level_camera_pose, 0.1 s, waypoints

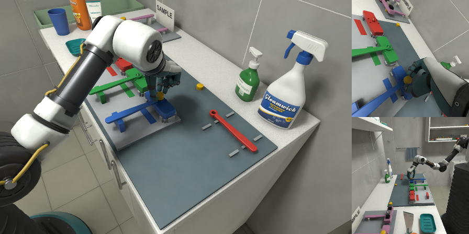R -32 398 485, 0 100 -1, 40 1 92, 27, tips 15 26 124, 24 68 125, 6 68 125, -10 39 65, -21 39 59. Base. Camera 485, 3 71 70, 100 -4 0
R492599371500600499540501592027t500500500i500500500m500500500r500500500l500500500 B500500500

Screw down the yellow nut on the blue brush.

R492599371500600499476501597027i500499500
